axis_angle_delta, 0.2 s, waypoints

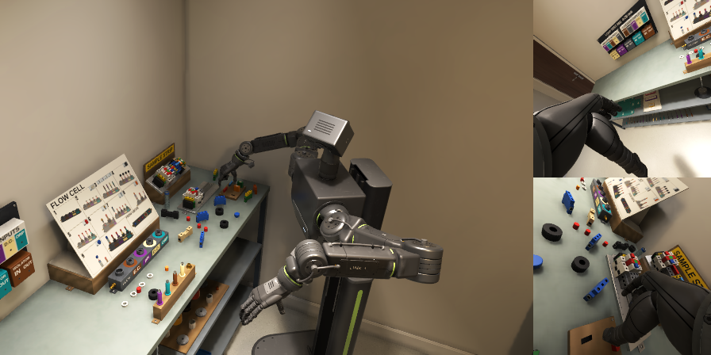R 295 -596 91, 0 -7 -100, 98 19 -1, 39, tips 12 4 104, 12 75 105, 6 36 62, -8 34 55, -18 33 50. L 361 465 351, 0 0 -100, -100 0 0, 81, tips 13 10 103, 18 -89 104, 3 -90 105, -11 -90 102, -24 -88 86. Base. Camera 589 1232 1193, -22 -84 -49, -97 21 8

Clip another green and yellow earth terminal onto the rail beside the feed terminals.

right position: -5.2 0.8 0.0; rotation: 0.14 0.00 0.99 18.2; thumb: 0.0 0.0 0.0; index: 0.0 0.0 0.0; middle: 0.0 0.0 0.0; ring: 0.0 0.0 -0.1; little: 0.0 0.0 0.0
left position: 0.0 0.0 0.0
